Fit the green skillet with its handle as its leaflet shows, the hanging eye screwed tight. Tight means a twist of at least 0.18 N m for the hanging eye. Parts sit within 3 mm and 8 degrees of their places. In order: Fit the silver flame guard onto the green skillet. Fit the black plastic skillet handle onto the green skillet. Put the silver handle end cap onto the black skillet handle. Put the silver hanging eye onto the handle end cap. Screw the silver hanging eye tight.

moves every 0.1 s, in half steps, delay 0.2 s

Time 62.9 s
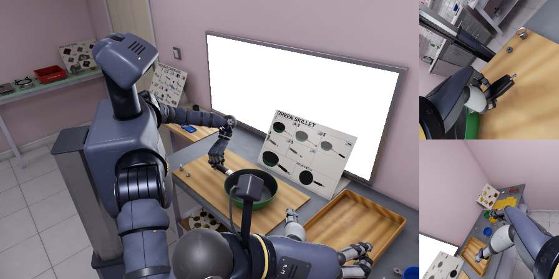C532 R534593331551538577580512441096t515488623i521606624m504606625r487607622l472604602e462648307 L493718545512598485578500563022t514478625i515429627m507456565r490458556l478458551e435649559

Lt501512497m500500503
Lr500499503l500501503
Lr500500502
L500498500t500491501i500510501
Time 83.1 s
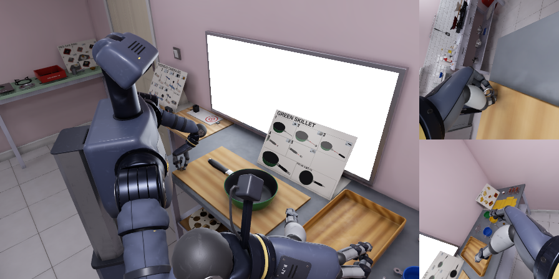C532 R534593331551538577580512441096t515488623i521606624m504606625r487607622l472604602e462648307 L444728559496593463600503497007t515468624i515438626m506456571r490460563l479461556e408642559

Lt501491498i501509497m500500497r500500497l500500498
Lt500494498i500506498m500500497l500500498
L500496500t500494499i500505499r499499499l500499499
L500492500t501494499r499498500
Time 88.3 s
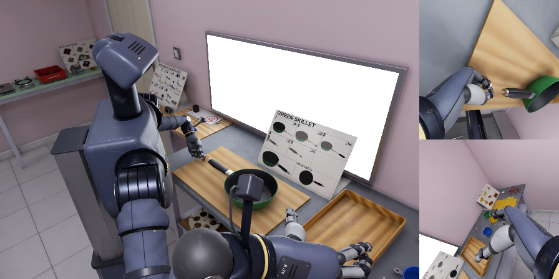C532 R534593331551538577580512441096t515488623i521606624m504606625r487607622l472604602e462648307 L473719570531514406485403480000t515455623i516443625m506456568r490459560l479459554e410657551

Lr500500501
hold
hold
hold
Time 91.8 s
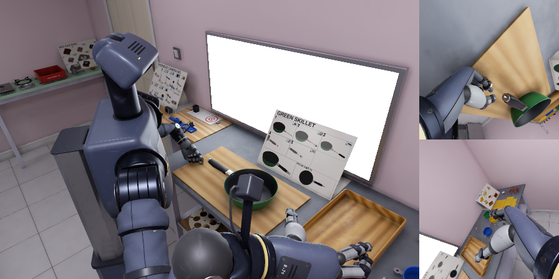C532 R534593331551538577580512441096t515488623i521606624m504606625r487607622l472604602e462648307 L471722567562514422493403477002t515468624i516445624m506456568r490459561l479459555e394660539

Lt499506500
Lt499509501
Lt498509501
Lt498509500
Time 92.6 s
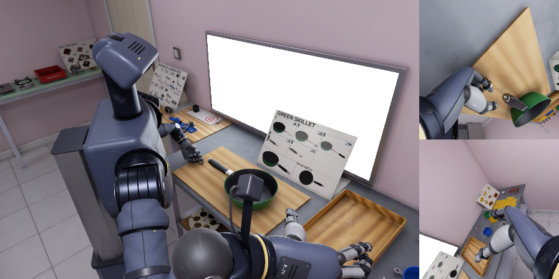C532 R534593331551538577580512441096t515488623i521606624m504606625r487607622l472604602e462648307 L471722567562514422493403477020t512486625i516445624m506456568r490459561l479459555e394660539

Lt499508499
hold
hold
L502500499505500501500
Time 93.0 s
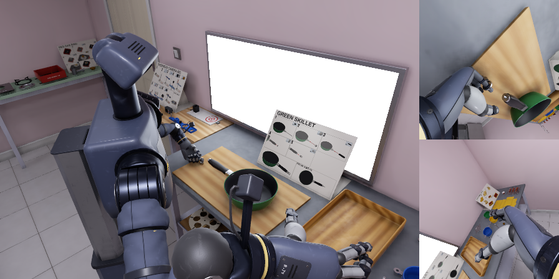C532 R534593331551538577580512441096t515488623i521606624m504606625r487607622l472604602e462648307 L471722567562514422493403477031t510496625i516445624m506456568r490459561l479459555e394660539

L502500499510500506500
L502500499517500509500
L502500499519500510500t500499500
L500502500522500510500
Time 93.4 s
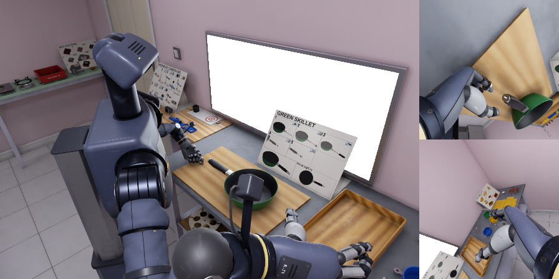C532 R534593331551538577580512441096t515488623i521606624m504606625r487607622l472604602e462648307 L472723567561520423495404472032t510498624i516446624m506456568r490459561l479459555e391659539

L499502503523500512500
L499500503523500512500
L499498505520500511500
L495500507516500507500
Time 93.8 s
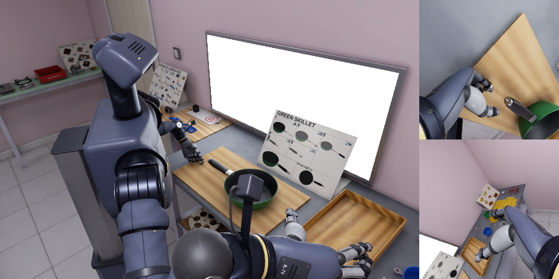C532 R534593331551538577580512441096t515488623i521606624m504606625r487607622l472604602e462648307 L472724567559537428503410456031t510497624i516446624m506456568r490459561l479459555e387655540

L493500511510500506500
L492502514
L494500517
L492500518
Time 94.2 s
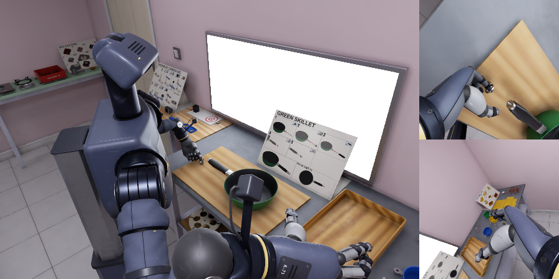C532 R534593331551538577580512441096t515488623i521606624m504606625r487607622l472604602e462648307 L470724569556547432508415448031t510497624i516446624m506456568r490459561l479459555e386653540

L490500519502500499500
L489496520
L489490520
L491482517
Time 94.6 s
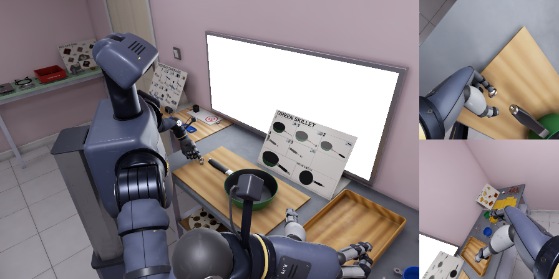C532 R534593331551538577580512441096t515488623i521606624m504606625r487607622l472604602e462648307 L468724574556548433508416447031t510497624i516446624m506456568r490459561l479459555e386653541

L494476513
L497472506e492480509
L498474504
L498484501
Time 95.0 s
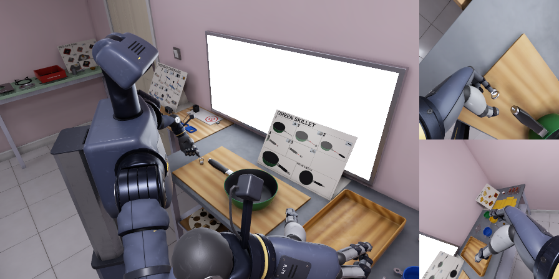C532 R534593331551538577580512441096t515488623i521606624m504606625r487607622l472604602e462648307 L467721577556548433508416447031t510497624i516446624m506456568r490459561l479459555e386651542

L500494500
hold
hold
Le502514492
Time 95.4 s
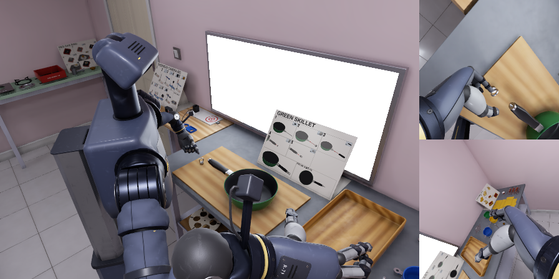C532 R534593331551538577580512441096t515488623i521606624m504606625r487607622l472604602e462648307 L467717577556548433508416447031t510497624i516446624m506456568r490459561l479459555e385649543

Le508536477
Le516552468
Le521556465
Le525552467
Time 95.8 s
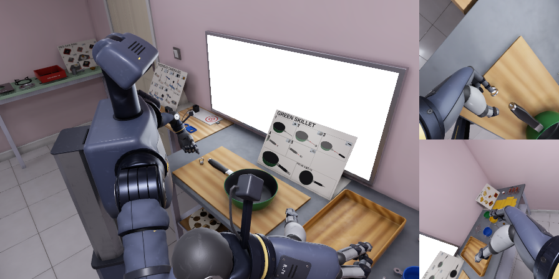C532 R534593331551538577580512441096t515488623i521606624m504606625r487607622l472604602e462648307 L467717577556548433508416447031t510497624i516446624m506456568r490459561l479459555e386655539

Le519534477
hold
hold
hold
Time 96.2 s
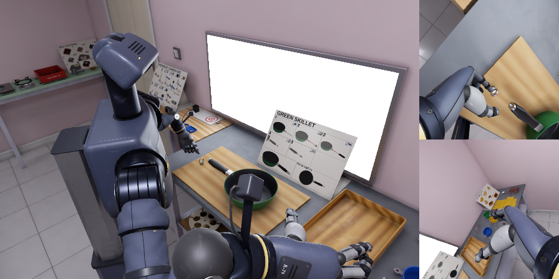C532 R534593331551538577580512441096t515488623i521606624m504606625r487607622l472604602e462648307 L467717577556548433508416447031t510497624i516446624m506456568r490459561l479459555e390663534

L502494499503502505500t505493500i499483501m500500506r500501505l500502505
L502486496510502510500t505489500
L507478492521504520500t504488500i499486501
L509472488529508530500t501486500l500500501
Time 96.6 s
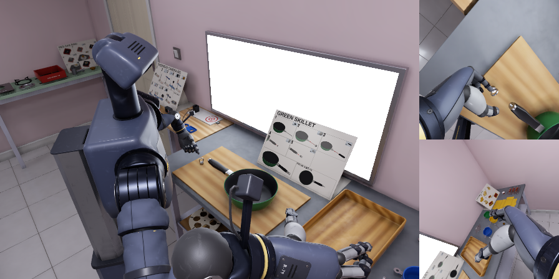C532 R534593331551538577580512441096t515488623i521606624m504606625r487607622l472604602e462648307 L467716577555551433510417445032t512494624i516438625m507457571r490460563l479461558e390662534

L513472486534510536500t501491499i501508498m500500499l500499499
L514476485541512539500t500496500i499500500m499500500l500499500
L516484484544512540500t500495499i500504499
L515492482544510540500t501486497i501510497m500500498r500500498l501500498
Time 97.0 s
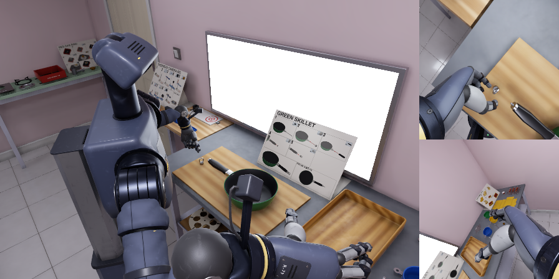C532 R534593331551538577580512441096t515488623i521606624m504606625r487607622l472604602e462648307 L468711575533579448524440424019t515479624i516434625m506456573r490460566l478461559e388655540

L517496481545510539500t500498500i500497500m500500501r500500501l501500500
L517500481545512539500r500500501
L513506483542510533500i499491502r500500501
L510510485538508529500
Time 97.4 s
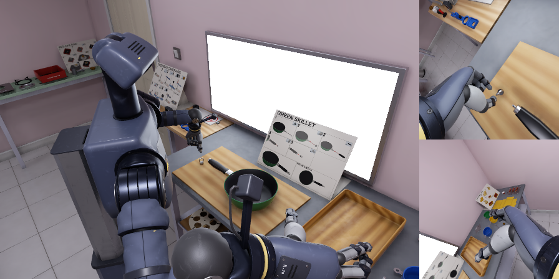C532 R534593331551538577580512441096t515488623i521606624m504606625r487607622l472604602e462648307 L470711572507596473530472409012t515472623i516436624m506456573r490460566l479461559e393651548

L506518487526508522500
L505524493517506513500
L500524496508502507500
L499518498
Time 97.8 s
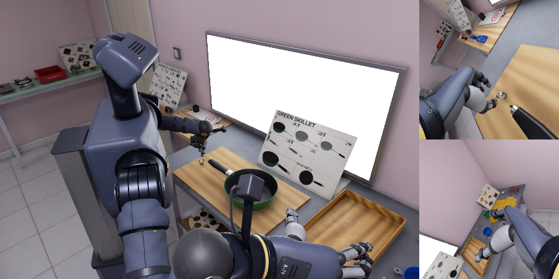C532 R534593331551538577580512441096t515488623i521606624m504606625r487607622l472604602e462648307 L472715570486599498526502404019t515477624i515430625m506456575r490460566l479461560e406651553

hold
hold
hold
hold
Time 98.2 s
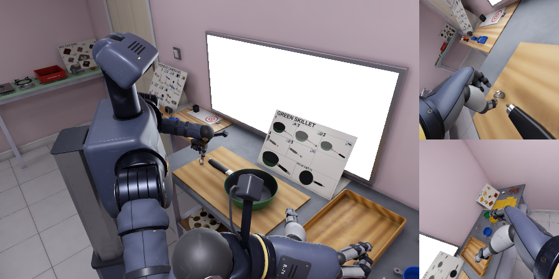C532 R534593331551538577580512441096t515488623i521606624m504606625r487607622l472604602e462648307 L472717570486599500527503404019t515477624i515430625m506456575r490460566l479461560e407653553

hold
L498508501e502496503
L498516501
L498528501
L497536499
L497540499
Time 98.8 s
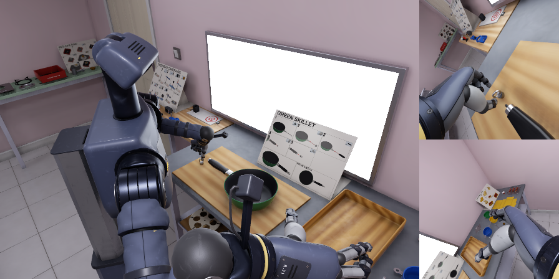C532 R534593331551538577580512441096t515488623i521606624m504606625r487607622l472604602e462648307 L471720570486599500527503404019t515477624i515430625m506456575r490460566l479461560e407653552

L499536498
L500526500
L498514501
hold
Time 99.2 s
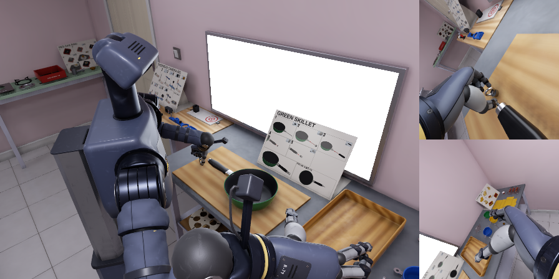C532 R534593331551538577580512441096t515488623i521606624m504606625r487607622l472604602e462648307 L471727570485599499526503404019t515477624i515430625m506456575r490460566l479461560e407656550

hold
L500500500
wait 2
Lt500495500i500504500
hold
Li500504500
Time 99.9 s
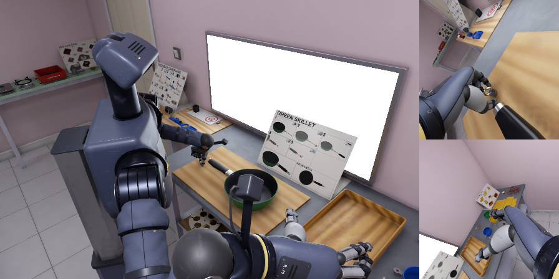C532 R534593331551538577580512441096t515488623i521606624m504606625r487607622l472604602e462648307 L471728570486599500526503404019t515477624i515430625m506456575r490460566l479461560e407657550

Lt500496500i500504500
Lt500497500i500504500
Lt500497500i500504500
Lt500497500i500505500
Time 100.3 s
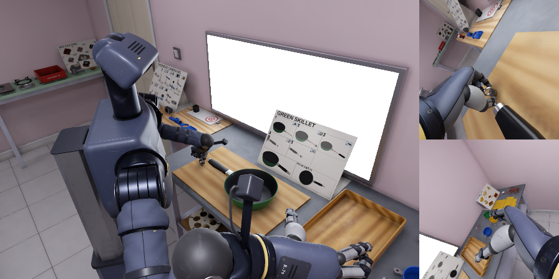C532 R534593331551538577580512441096t515488623i521606624m504606625r487607622l472604602e462648307 L471728570486599500527503404012t515472624i516434625m506456575r490460566l479461560e407657550

Lt500501500i500505500
Lt500498499i500503499
Lt501493498i501506498m500500498r500500498l500500498
Lt501488497i501508497m500500497r500500497
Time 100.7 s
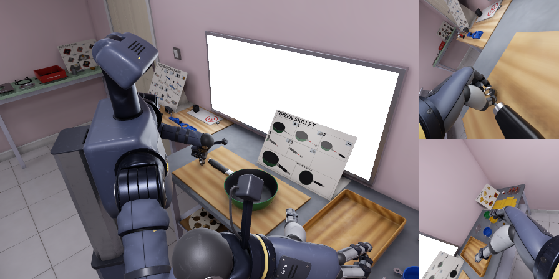C532 R534593331551538577580512441096t515488623i521606624m504606625r487607622l472604602e462648307 L471728570486599500527503404009t515470624i515437626m506456575r490460566l479461560e407657550

Lt501489497l501500497
Li501509497m500500497r500500497
Lm500500497r500500497l501500498
Lm500500497l500500498
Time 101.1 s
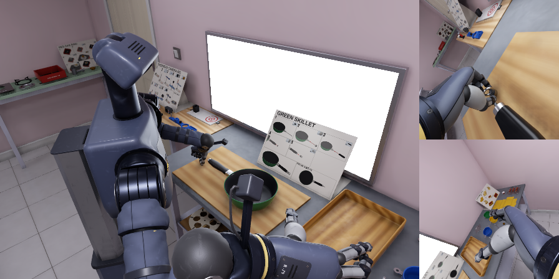C532 R534593331551538577580512441096t515488623i521606624m504606625r487607622l472604602e462648307 L471728570486599500526503404007t515469624i515438625m506456572r490460563l479461557e407657550

Lm500500497r500500497l500500498
hold
L500496500m500500497r500499497l500499498
L500490500
L500480500496500498500m500500497r500499498l500499498
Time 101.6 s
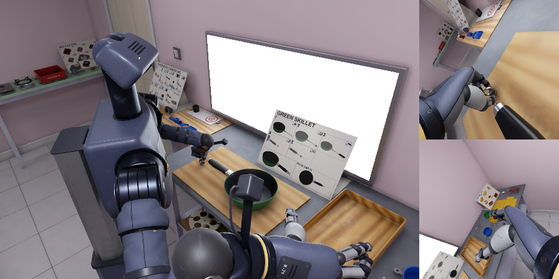C532 R534593331551538577580512441096t515488623i521606624m504606625r487607622l472604602e462648307 L471728570486599500527503404007t515469624i515439625m506456568r490460560l479460554e407657550

L501468502493500495500
L498464504482498489500t500491498m500500497r500499498l500499498
L497464506468496481500
L498472508456494475500
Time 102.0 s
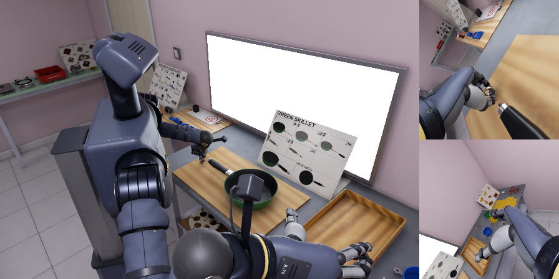C532 R534593331551538577580512441096t515488623i521606624m504606625r487607622l472604602e462648307 L471724570487599497527500404007t515469624i515438625m506456565r490459558l478459552e406655551

L498482508448494470500m500499499r499498499
L496494509444494467500
L497500511442494464500e467510475
L499504510444492463500e479518475
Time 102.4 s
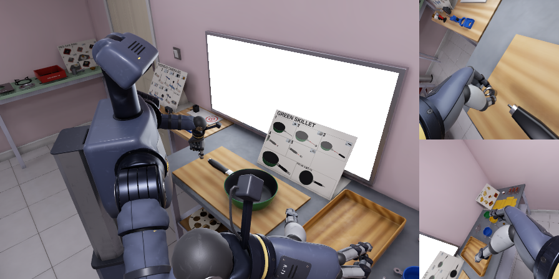C532 R534593331551538577580512441096t515488623i521606624m504606625r487607622l472604602e462648307 L471718570508592462527461412008t515469624i515439625m506455563r490458556l478458551e395649549

L498506508446492462500
L499508505445492460500
L498508504445494460500
L499508503449494463500
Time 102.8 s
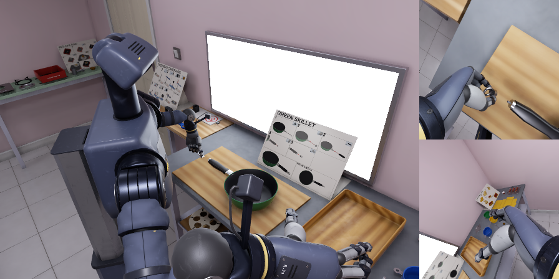C532 R534593331551538577580512441096t515488623i521606624m504606625r487607622l472604602e462648307 L472718571534563430514423437008t515469624i515439625m506455562r490457556l478458551e393655544

L503508501451494463500
L506510494459494468500
L508510491471496478500
L507510489483498487500
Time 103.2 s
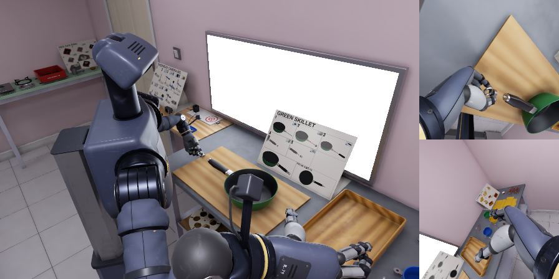C532 R534593331551538577580512441096t515488623i521606624m504606625r487607622l472604602e462648307 L472718571550521416492405471008t515469624i515439625m506455562r490457556l478458551e401662542

L508506491492500493500
L505502493
hold
hold
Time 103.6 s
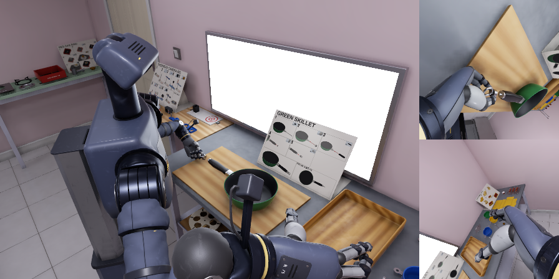C532 R534593331551538577580512441096t515488623i521606624m504606625r487607622l472604602e462648307 L474719569552506415483403482008t515469624i515439625m506455562r490457556l478458551e404665541

hold
L500500500
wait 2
L502500496
L504500495
L508502491
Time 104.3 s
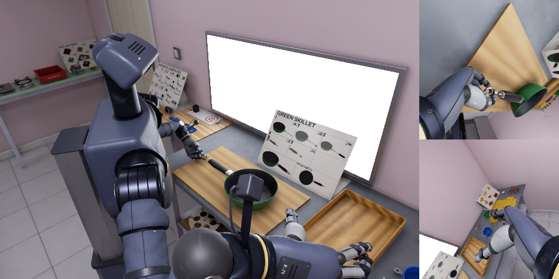C532 R534593331551538577580512441096t515488623i521606624m504606625r487607622l472604602e462648307 L474719569552507415483403482008t515469624i515439625m506455562r490457556l478458551e404665541

L511502487499500498500
L512502484
L513500486
L509500488
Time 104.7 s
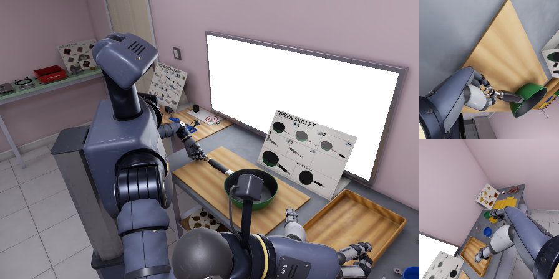C532 R534593331551538577580512441096t515488623i521606624m504606625r487607622l472604602e462648307 L476720567552506415483403482008t515469624i515439625m506455562r490457556l478458551e404666540

L507500492
L505500493
hold
L501500497503500494500
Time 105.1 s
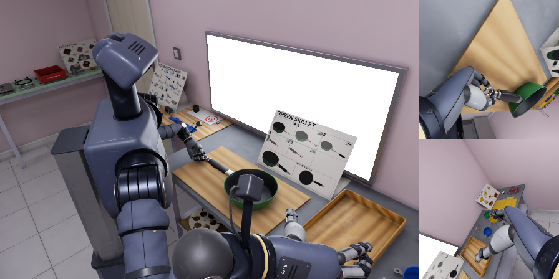C532 R534593331551538577580512441096t515488623i521606624m504606625r487607622l472604602e462648307 L478720564552506415482403482008t515469624i515439625m506455562r490457556l478458551e404667538

L500500500511500487500t502490498
L500500500518500478500
L500498500522500471500
L500498500531500461500
